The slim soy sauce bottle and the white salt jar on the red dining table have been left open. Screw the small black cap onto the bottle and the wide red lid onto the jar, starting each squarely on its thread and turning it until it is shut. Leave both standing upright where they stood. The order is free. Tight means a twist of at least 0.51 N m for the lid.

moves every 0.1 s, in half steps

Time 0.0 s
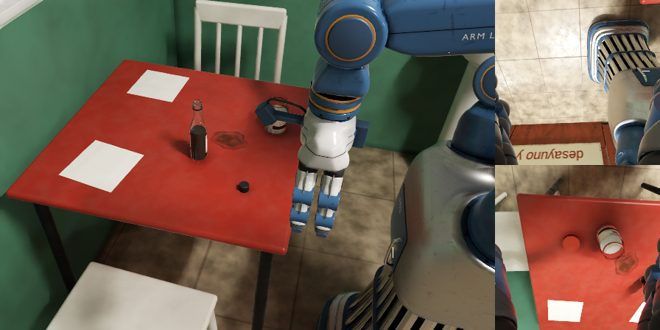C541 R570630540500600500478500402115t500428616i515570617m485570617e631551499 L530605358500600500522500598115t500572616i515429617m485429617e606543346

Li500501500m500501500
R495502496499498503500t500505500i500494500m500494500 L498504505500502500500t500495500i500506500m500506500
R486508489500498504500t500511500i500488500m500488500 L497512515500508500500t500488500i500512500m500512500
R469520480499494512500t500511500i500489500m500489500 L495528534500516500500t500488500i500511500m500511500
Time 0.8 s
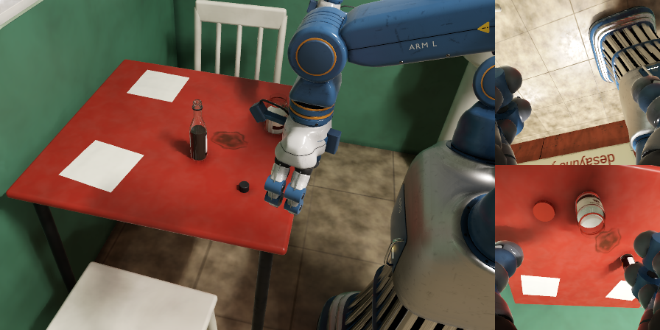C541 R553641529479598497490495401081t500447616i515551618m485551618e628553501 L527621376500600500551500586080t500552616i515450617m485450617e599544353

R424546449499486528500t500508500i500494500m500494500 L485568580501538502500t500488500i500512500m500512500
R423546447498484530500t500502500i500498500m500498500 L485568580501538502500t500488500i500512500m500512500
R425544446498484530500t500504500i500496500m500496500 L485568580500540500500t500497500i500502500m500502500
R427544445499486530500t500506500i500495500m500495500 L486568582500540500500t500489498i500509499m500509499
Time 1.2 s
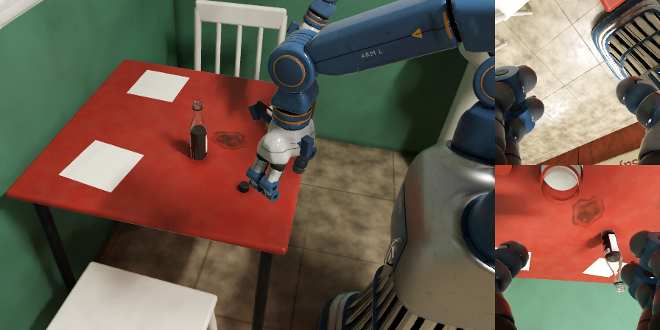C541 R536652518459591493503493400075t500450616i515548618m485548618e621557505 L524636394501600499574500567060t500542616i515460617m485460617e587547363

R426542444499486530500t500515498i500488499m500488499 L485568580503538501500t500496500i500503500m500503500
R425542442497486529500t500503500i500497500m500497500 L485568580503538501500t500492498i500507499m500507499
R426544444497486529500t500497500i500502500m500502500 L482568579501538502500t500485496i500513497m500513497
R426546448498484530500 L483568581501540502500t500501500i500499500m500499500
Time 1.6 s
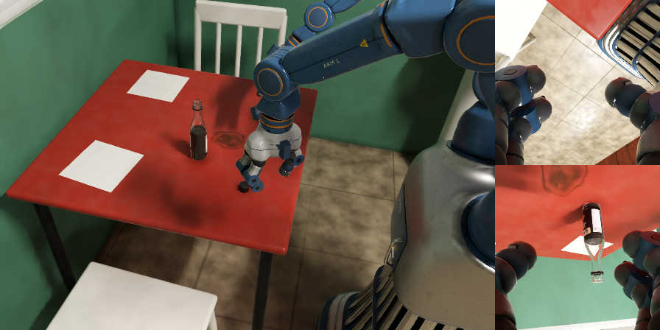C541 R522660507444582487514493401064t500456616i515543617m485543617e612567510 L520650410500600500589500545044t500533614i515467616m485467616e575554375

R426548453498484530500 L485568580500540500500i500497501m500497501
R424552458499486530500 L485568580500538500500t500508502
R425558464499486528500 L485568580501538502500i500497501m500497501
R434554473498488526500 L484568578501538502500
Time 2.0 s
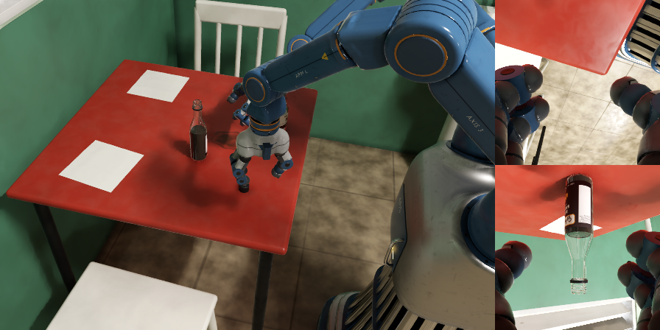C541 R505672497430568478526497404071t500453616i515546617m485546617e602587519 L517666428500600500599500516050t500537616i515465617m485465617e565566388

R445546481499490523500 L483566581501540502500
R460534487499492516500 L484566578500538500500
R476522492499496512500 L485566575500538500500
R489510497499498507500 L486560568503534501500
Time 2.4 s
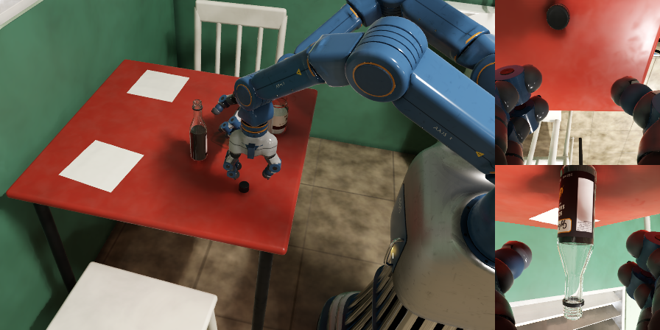C541 R495681494423558473532500405071t500453616i515546617m485546617e599604523 L513683448500600499598499482051t500538616i515464618m485464618e558583400

R497502499 L487548558503528501500
L492534540501520502500
L495522525501512502500
L498510514500506500500
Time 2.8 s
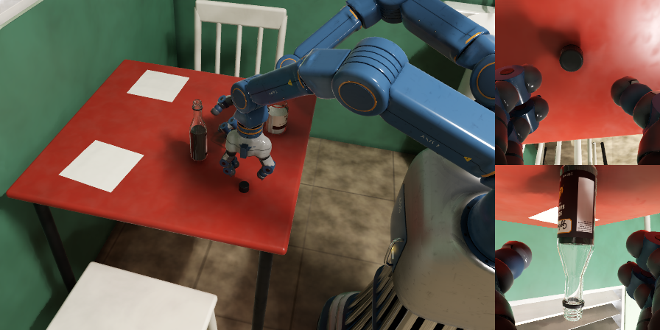C541 R495681494423557473533500405071t500452616i515546617m485546617e599605523 L511690455500600500595500470051t500538616i515464618m485464618e556594407

hold
R500500500
L499498498501500502500
L500500500
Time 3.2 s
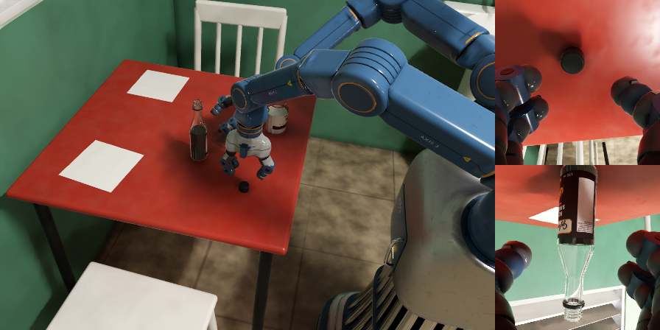C541 R495681494423557473533500405071t500452616i515546617m485546617e599606523 L511690456500600500595500469051t500538616i515464618m485464618e556595408

Ri500499500m500499500 Li500501500m500501500
R488504495t500505500i500495500m500495500 L500508500t500494500i500507500m500507500
R468514490 L498524501t500489500i500512500m500512500
R452524485t500505500i500495500m500495500 L496538502t500488500i500513500m500513500
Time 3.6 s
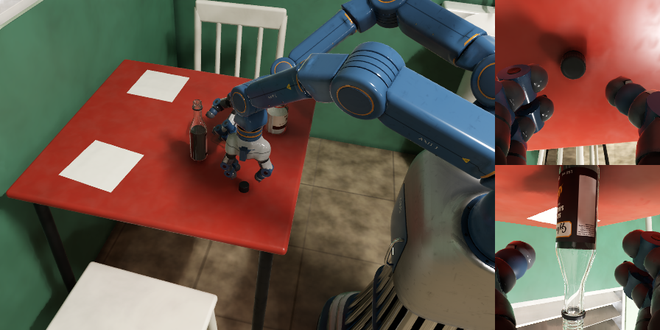C541 R490683492423557473533500405064t500456616i515543617m485543617e596608522 L511694456500600500595500469038t500531616i515471618m485471618e555597408

R446530483t500505500i500495500m500495500 L496546502t500488500i500511500m500511500
R452528485t500505500i500495500m500495500 L499542503t500496499i500504499m500504499
R461524486t500505500i500495500m500495500 L501534502t500490496i500510496m500510496
R475518490t500505500i500495500m500495500 L500522500t500498500i500502499m500502499
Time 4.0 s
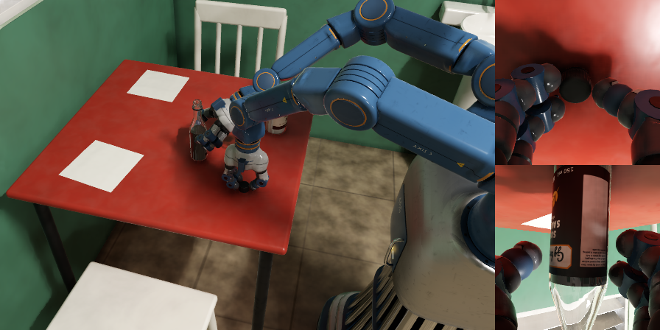C541 R480689489423557473533499406054t500461616i515538618m485538618e587617516 L510702457500600500595500469019t500522614i515480616m485480616e554604410

R486510494t500505500i500495500m500495500 L500514500t500493497i500507497m500507497
R492504497t500506500i500495500m500495500 L502508499t500489494i500510495m500510495
R497502499t500506500i500495500m500495500 Lt500486492i500511494m500511494
Rt500506500i500495500m500495500 Lt500488493i499510495m501510495
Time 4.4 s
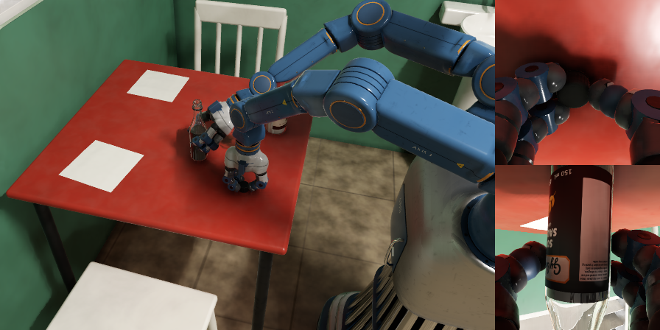C541 R478691488423557473533500406043t500467616i515533618m485532618e586619514 L510703457500600500595500469014t500519613i517482615m483482615e554605410

Rt500506500i500499500m500495500 Lt500489494i498509496m502508496
Rt500501500m500495500 Lt500490495i497508496
Rm500495500 Lt500491495m503508496
Rt500503499i500498499m500499499
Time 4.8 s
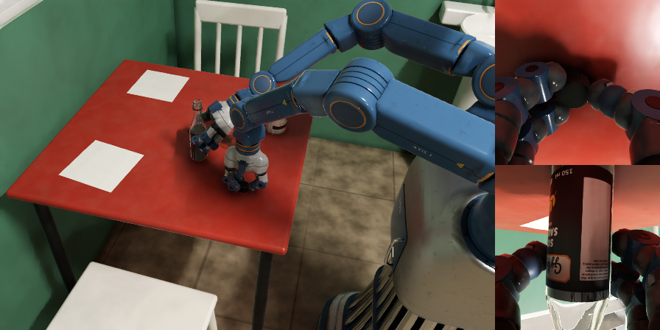C541 R478690488423557473533500405040t500468617i515533618m485528618e586619514 L510703457500600500595500469014t500519613i517483615m483482615e554605410

Rt500512495i500491497m500493497 Li497507497m504507497
Rt500520490i500484494m500487494 Lt500492496i496507497
Rt500523487i500480492m500483492
Rt500520489 Lm504507497
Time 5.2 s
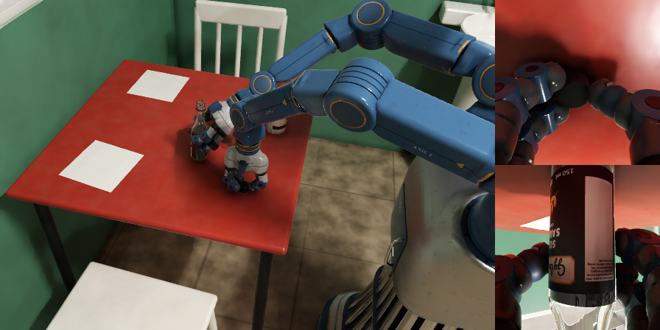C541 R478690488423557473533500405034t500473614i516533617m484527616e586619514 L510703457499600500595501469015t500519613i516482616m483482615e554605410

Rt500519490i499479492
Lt500493496i496507497
Lm505507497
Lt500493497i495506497m505506497
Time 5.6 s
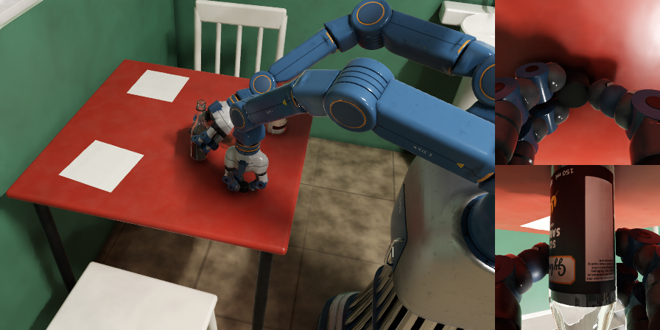C541 R478690488423557473533500405034t500474614i516533617m484526616e586619514 L510703457499600500595501469015t500519613i516482616m484482616e554605410

L500502500
L501500502
L503498501
hold
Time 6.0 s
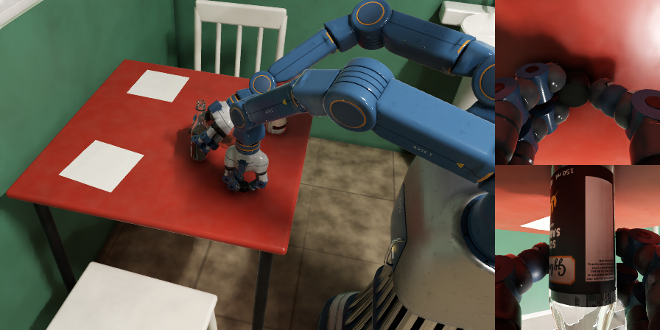C541 R478690488423557473533500405034t500474614i516533617m484526616e586619514 L510703457500600500595500469015t500520614i516482616m484482616e554605411

hold
Rt500518491i498479492m501484493 L500500500t500494496i495505497
Lt500494497m505505498
Lm506505498
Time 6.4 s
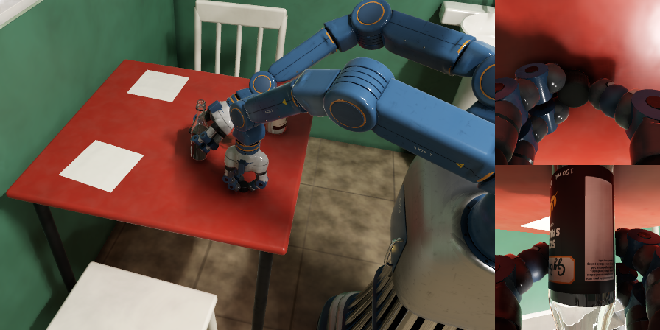C541 R478690489423557473533500405034t500473614i516533617m484526616e586619514 L510703457500600500595500469016t500520614i516482616m484482616e554605411

Lt500493497i495506497
hold
hold
R500496500 L500492500
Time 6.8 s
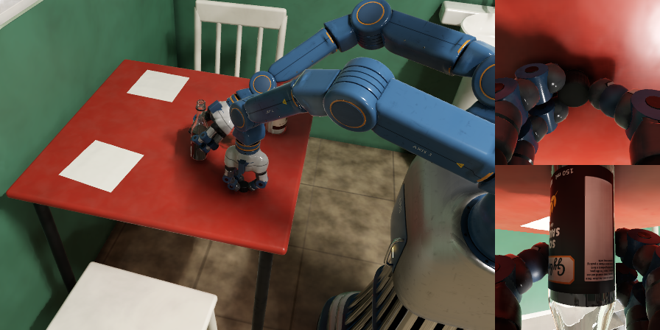C541 R478690489423557473533500405034t500473614i516533617m484526616e586619514 L510703457500600500595500469016t500520614i516482616m484481616e554605411

R500492500 L500480500
R504486495 L505462493500494500500
R512482489i497479491m502485493 L514444479500482500500
R522486482 L517436471500466500500t500495497i495505497
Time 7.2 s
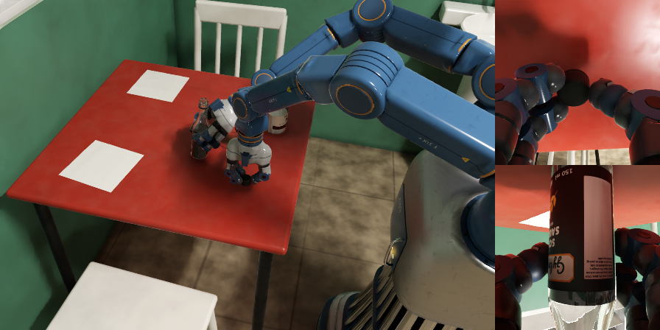C541 R480688487423557473533500405033t500473615i516533617m485526616e586616514 L512693454499600500598501479016t500520614i516482616m485481616e555597408

R528492476 L516442469500452500500i494505498
R529496474 L513450473500446500500
R529498474 L511452478498444501500
R529498474 L510452484497444499500
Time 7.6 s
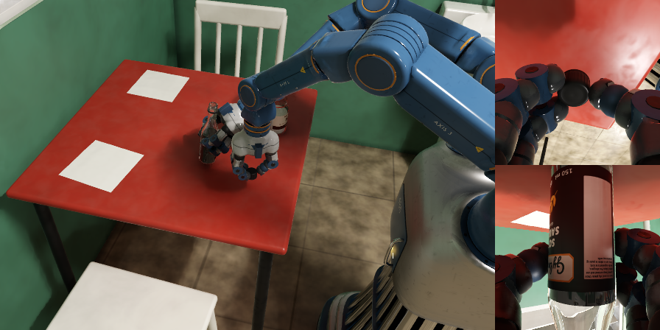C541 R485688482422557473533500405033t500473615i516532617m485526616e587610514 L514683449499600500599501515016t500520614i515481616m485481616e560584406

R531498473 L507452487500444500500
R529498474 L504450491500444500500
R529498474e504486498 L503448496498444501500e519472497
R529500474 L501450502498444501500e519476502
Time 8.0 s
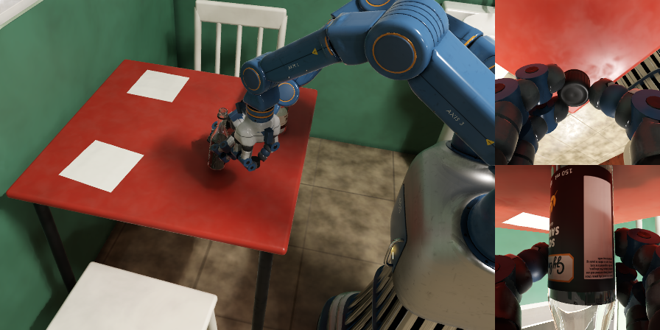C541 R493688475422557473532500405033t500473615i516532617m485526616e587605514 L515671447499600499580502560016t500520614i515481617m485481616e565576405

R529500474 L500450504500444500500
R529498474500498500500 L499448507500444500500
R532498475 L497448506500444500500
R531498473 L496450509498444501500
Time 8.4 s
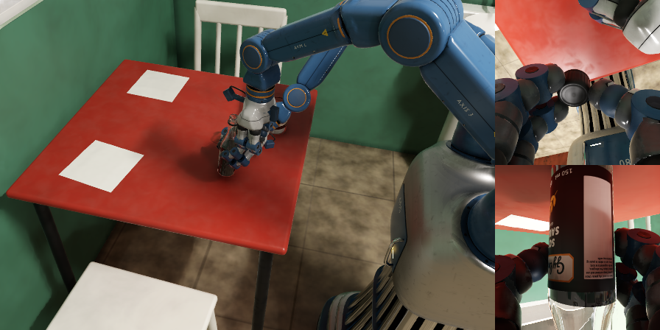C541 R499688470423557473533500406033t500473615i516532617m485526616e587602513 L515660449500600499547501588016t500520614i515481617m485481616e569571406

R529498474i496479491m502485493 L495452512498444501500
R529500474 L495454516500444500500
R530502475 L492456520500444500500
R523504479 L485466528498444501500
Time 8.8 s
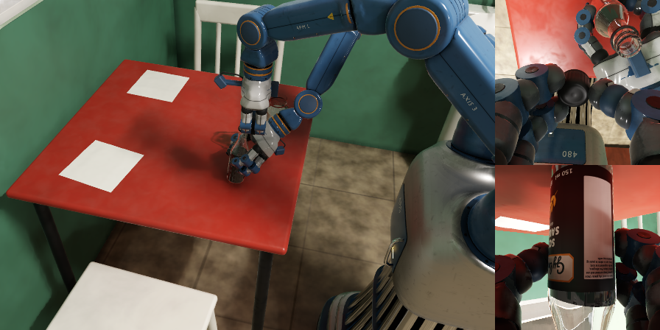C541 R505688464423557473533500406033t500473615i516532617m485526616e587599511 L513650453500600498504502600016t500520614i515481617m485481616e572571410

R516510487 L476482537498446501500
R508514494 L475504542500454500500
R504510498 L474524541500468500500
R502504499 L479528529500482500500
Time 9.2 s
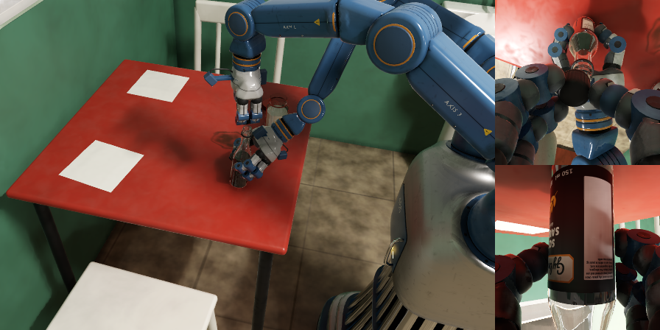C541 R507690463423557473533500406033t500473615i516532617m485526616e586600511 L508651461501600497476503597016t500520614i515481617m485481616e569582418

L491524514500492500500
R502502499 L497514504
L501504502501500502500
hold
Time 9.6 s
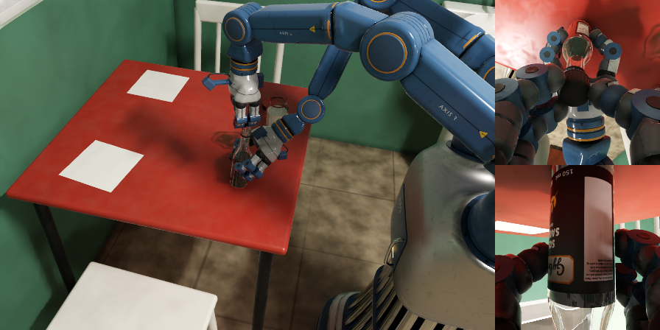C541 R507690463423557473533500406033t500473615i515532617m484526616e586600511 L506654463501600497472503596016t500520614i515481617m485481616e568586419

hold
hold
R498502501500500496500
R496502500502500490500
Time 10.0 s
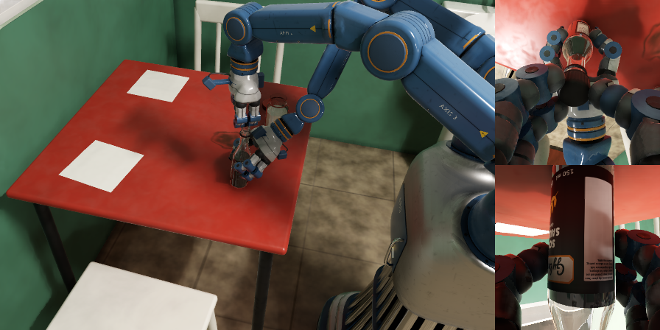C541 R506691463423558473533499406033t500473615i515532617m484526616e586600510 L506654463500600498472503596016t500520614i515481617m485481616e568586419

R495504498501500488500t500518491i496479491m504486493
R495504498500500491500
R498502501499500494500 L500500500
hold
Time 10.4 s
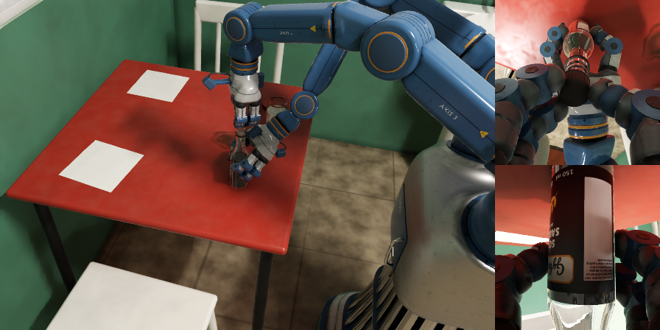C541 R505691463428563473533497406033t500473615i515532617m484525616e584597508 L506654463500600498472502596016t500520614i515481617m485481616e568586419

hold
hold
L500506500501500502500
L500512500
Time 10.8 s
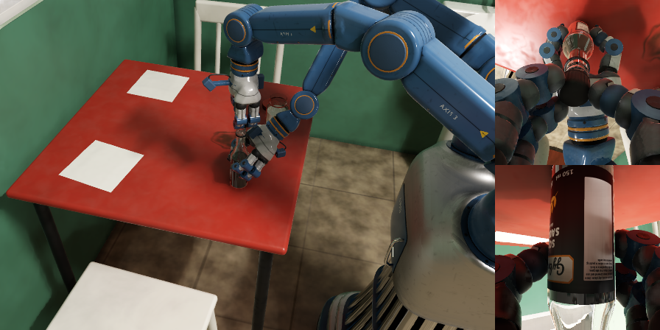C541 R505691463428564473533497406033t500473615i515532617m484525616e584597507 L506655463500600498472502596016t500520614i515481617m485481616e568586419

L500512500501500502500t500495498i494506497m507506497
L500510500
L501506502
L500508500
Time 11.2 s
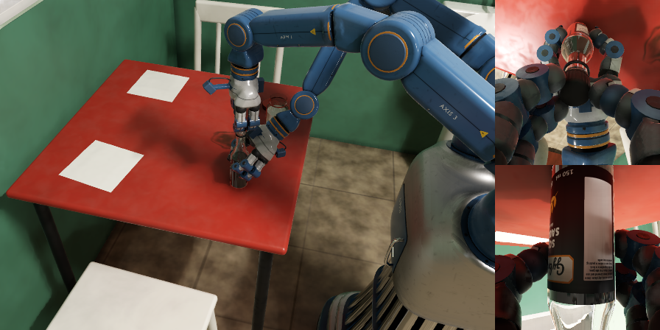C541 R505691463428564473533497406033t500473615i515532617m484525616e584597507 L506657463499600498472502596016t500521614i515482616m485481616e568586420

L500508500
L500508500t500495498i494504497m506505497
L500508500
L500510500
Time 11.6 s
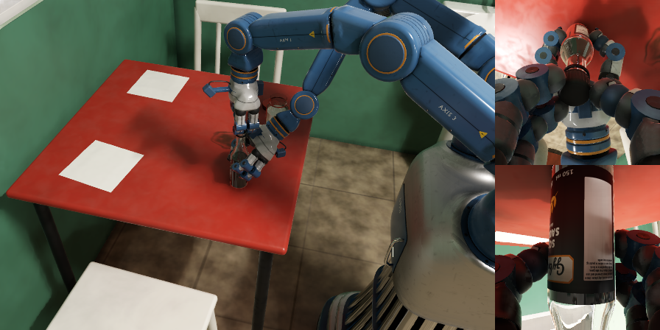C541 R505691463428564473533497406033t500473615i515532617m484525616e584597507 L506659463499600498472501596017t500521615i515482616m485482616e568587420

L500508500m506504498
L502508499
hold
hold
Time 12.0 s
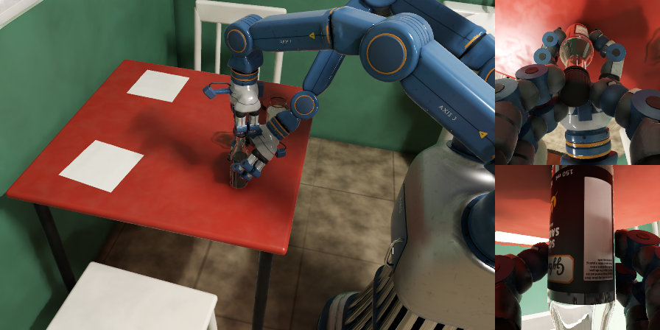C541 R505691463428564473533497406033t500473615i515532617m484525616e584597507 L506660463499600498472501596017t500521615i515482616m485482616e568587420

Lt500494497i495505498m505505497
hold
Lt500495498i496504498m504504498
Lt500499499i499501499m501501499
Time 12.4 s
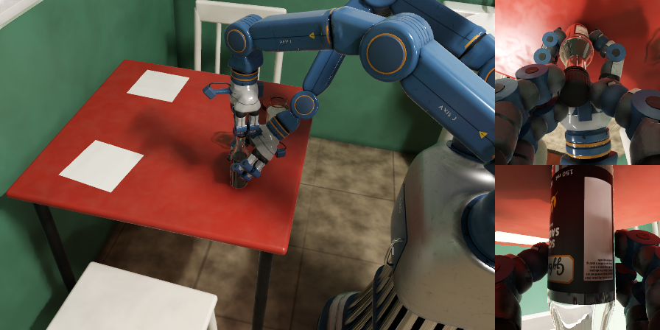C541 R505691463428564473533497406033t500473615i515532617m484525616e584597507 L506660463499600498472501596017t500521614i515482616m485482616e568587420

L500506500t500501500i500499500m500499500
Lt500501500
hold
hold
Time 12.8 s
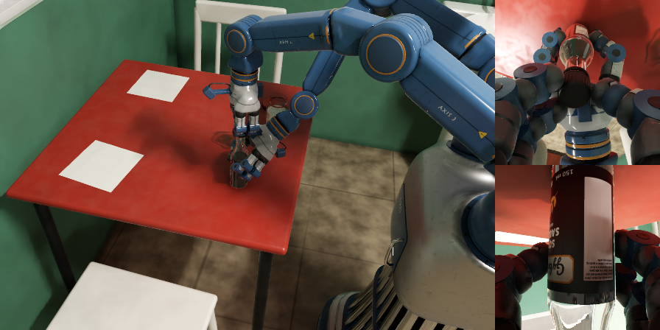C541 R505691463428564473533497406033t500473615i515532617m484525616e584597507 L506661463499600498472501596019t500522614i516481616m484481616e567587420

L502504499499502498500t500496498i499503499m501503499
L502504499499508498500t500488494i499509496m501509496
L501504502500522500500t500482489i499514492m501514492
L503504501500538500500t500484490
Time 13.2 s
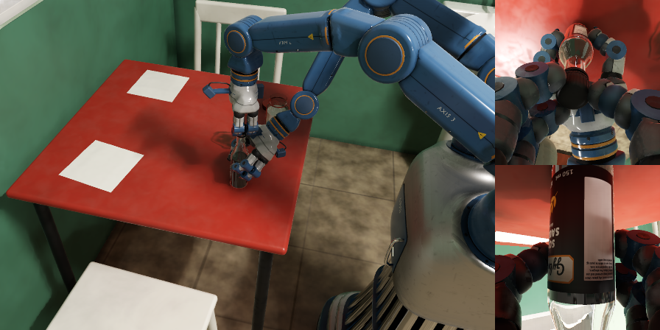C541 R505691463428564473533497406033t500473615i515532617m484525616e584597507 L506661463499600498480502598014t500519613i517482615m483483615e567588420

L502504499500562500500t500485490i498514492
L502504499499584498500i497513493
Rt500517492i496478490m505486493 L504504498499596498500t500486491m504512494
L503504496500604500500
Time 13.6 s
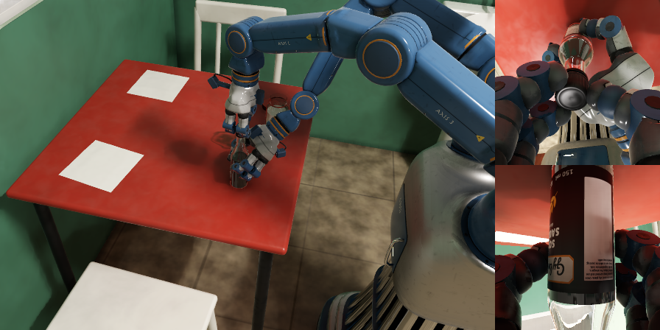C541 R505691463428564473533497406033t500473615i515532617m484525616e584597507 L507661463499600498538502592012t500518613i518484615m482483614e566587418

L503504496500608500500
L503504496499608498500
L503504496499608498500
L500504496500608500500i495512493m505512493
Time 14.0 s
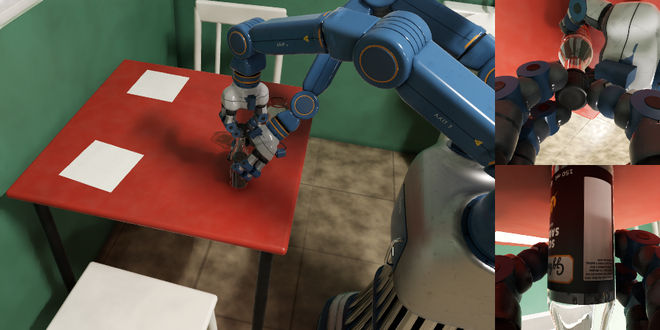C541 R505691463428564473533497406033t500473615i515532617m485525616e584597507 L507661463498600499597502524012t500518613i518484615m482484615e564586414

L500504496500608500500
L500504496497608499500
L498504496497610499500
L498504496499610498500
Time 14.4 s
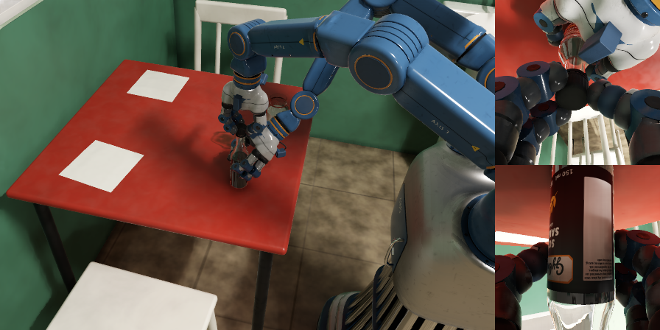C541 R505691463428564473533497406033t500473615i515532617m485525616e584597507 L507662462498600500583502444012t500518613i517484615m482484615e561586410

L498504496499608498500i495512493m507512493
L496504497499608498500
L496504497499608498500
L497504499499608498500
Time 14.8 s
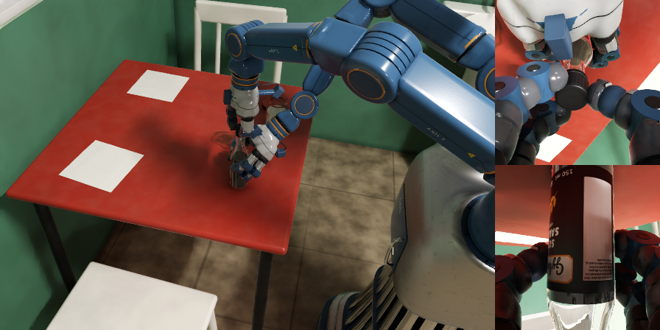C541 R505691463428564473533497406033t500473615i515532617m485525616e584597507 L507662461499600501515501401012t500518613i517484615m482484615e558588406

L497504499499608498500i494512493
L497504499500608500500
L498504501498608501500
L498504501497608499500
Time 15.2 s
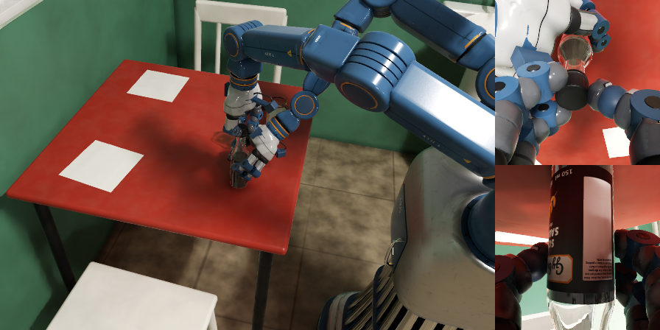C541 R505691463428564473533497406033t500473615i515532617m485525616e584597507 L506662462500600501437500422012t500518613i517484615m482484615e556590404

L499504503497608499500i493512493m508512493
L499504503497606499500
L499504503499598498500
L499504503500586500500t500486492i494513492m510512493
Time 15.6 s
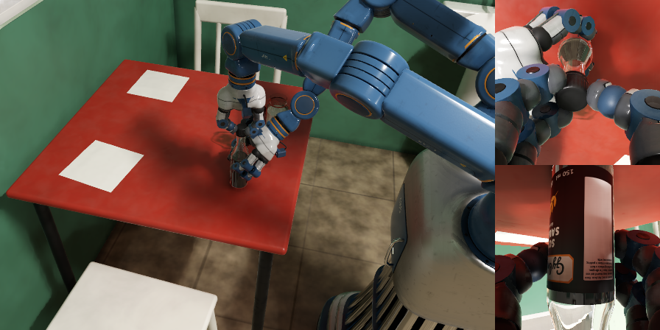C541 R505691463428564473533497405033t500473615i515532617m484525616e584597507 L506662462501600500401501488012t500518613i515482616m480485614e554594404

R499502498 L501504502500570500500
L501504502498556501500i496515491m513509494
L501504502498542501500
L501504502500530500500i498516490m516508494
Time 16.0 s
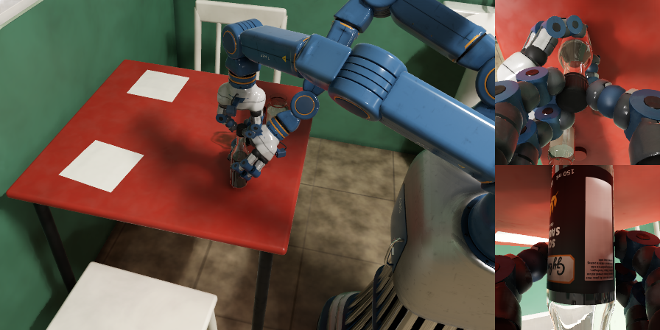C541 R505691463427564473532497405033t500473615i515532617m484525616e584597507 L506662462500600499403500525011t500518613i513481616m478487614e554595404

L501506502500518500500
hold
L503504501
Lt499487492i497517489m518508495
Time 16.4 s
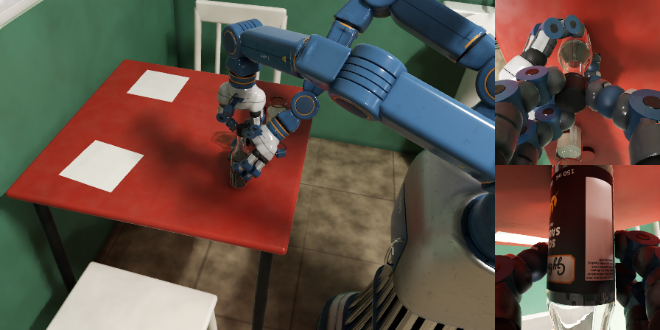C541 R505691463427564473532497405033t500473615i515532617m484525616e584597507 L506662462500600499404500529011t500517613i514482616m478487613e554595404

Lt499490494i498513492m514506496
Lt500497498i499505498m504502499
L500504500500500500500t500501500i500499500m500499500
Lt500501500
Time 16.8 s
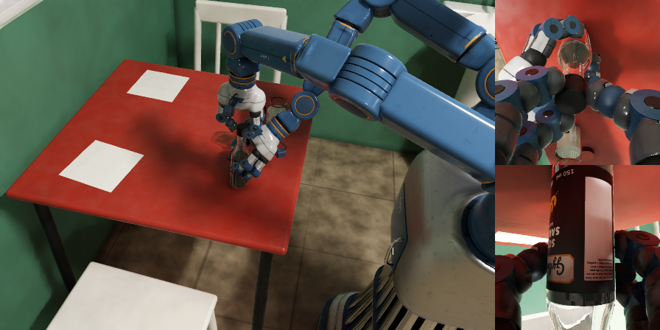C541 R505691463428564473532497405033t500473615i515532617m484525616e584597507 L506662462500600499404500529012t500518613i514481616m476486613e554595404

L501504502502498499500t500502500i500498500m502498500
Lt500502500i500497500m502497501e494508497
Lt500507501i500493501m502491502
Lt500516502i500485501m503481503
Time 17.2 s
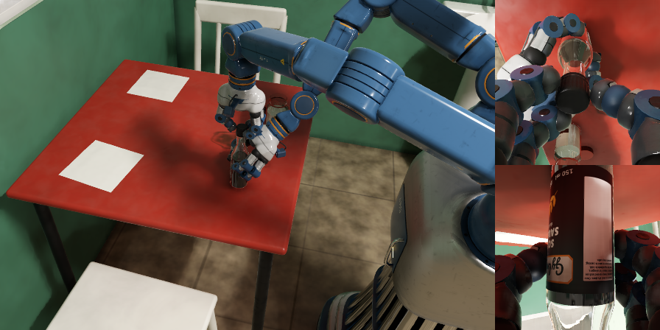C541 R505691463428564473533497406033t500473615i515532617m485525616e584597507 L506663463500600500404501528021t500523614i514477616m477482614e553596403

L502498499498502501500t500524502i500481501m507477503
L502486499t500522502i501480501m506477503
L504472498500502500500t500520501i501480501m505478502
L515456494504500500500t500518500i501480500m502478501
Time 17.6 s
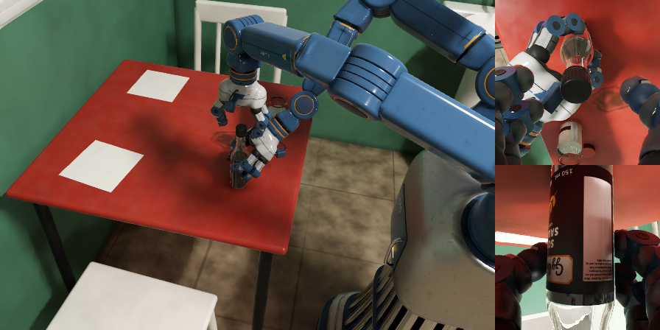C541 R505691463428564473533497406033t500473615i515532617m485525616e584597507 L506658462500600499404500530069t500548616i515455618m484456618e554594403

R500500500 L533448490511498499500t500514500m501483500
R500492500 L551462485520494499500i500490499m501489499
R497484504 L563486483529490499500
R480482517i496479490m504488495 L566510488532488497500
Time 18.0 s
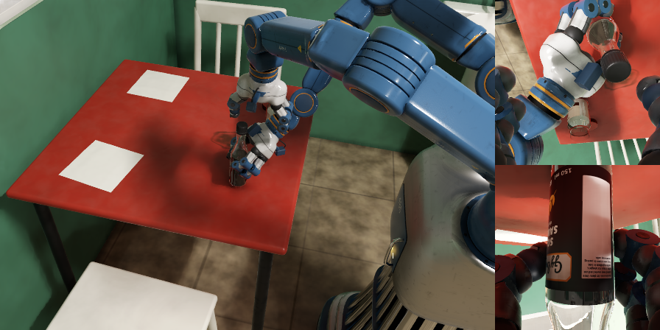C541 R504689463428564473533497406033t500473615i516531617m485524615e584596507 L518653459500599517403496524093t500558616i515443618m485443617e555581387

R461488534 L562530493532486497500
R450494546 L555542501534486496500
R443498552 L548548507535488498500
R443496552 L545548513535488498500
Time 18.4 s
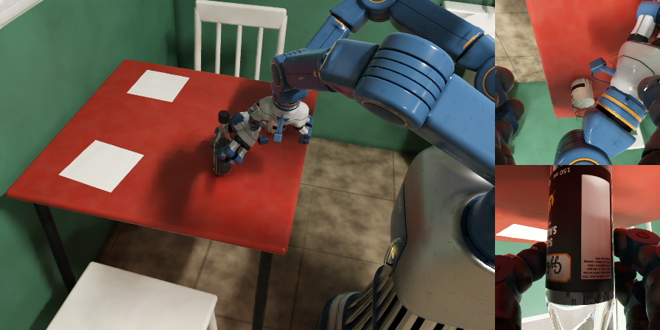C541 R493688474428564472533497406033t500473615i516531616m486525616e585600509 L530662460499591541401493512094t500559616i515442617m485442617e555576374

R444498553 L543546523535488498500
R444498553 L539544536533488499500
R447498550 L535540545533488499500
R458500542 L529536552535488498500
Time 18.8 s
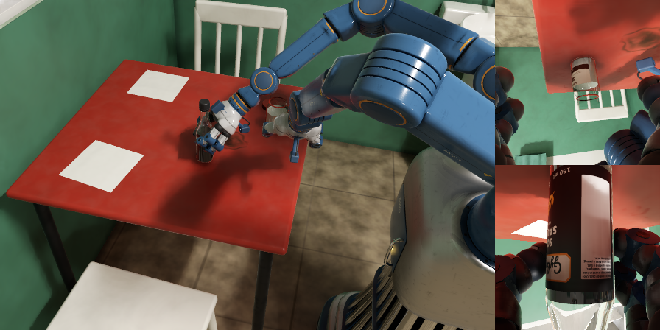C541 R480688485428564472533497406033t500473615i516531616m486525616e584610511 L538672468495578563400493501094t500559616i515442617m485442617e555578376

R471506531 L524530555535486498500
R484510517 L522528556533486499500
R496512505 L520524557531488500500
L516522548527490500500
